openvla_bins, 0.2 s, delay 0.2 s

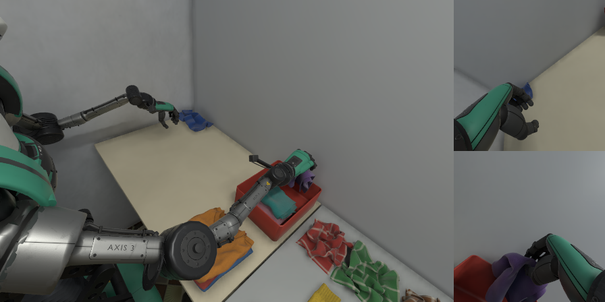R 270 54 802, 45 33 83, 60 -80 -1, 6, tips 11 40 122, 22 61 125, 4 61 126, -12 57 123, -28 57 109. L -264 -128 1023, 5 69 72, -75 50 -43, 31, tips 15 -24 124, 21 -70 125, 4 -70 125, -12 -71 122, -28 -72 109. Base. Camera 707, 8 -77 -63

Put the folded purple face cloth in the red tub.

125 138 135 128 128 128 0 128 128 128 128 128 128 128 128 128 128 128 128 128 128 128 128 128 128 128 128 128 82 128 128 128 128 128 128 128 128 128 128 128 128 128 128 128 128 128 128
